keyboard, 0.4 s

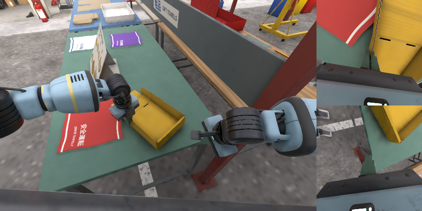R 167 465 246, -11 94 33, -31 -34 89, 0. L -132 530 382, 3 100 4, 69 -5 72, 2. Base. Camera 1395, 0 75 67, 100 0 0

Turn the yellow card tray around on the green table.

L> d11 s33 q14
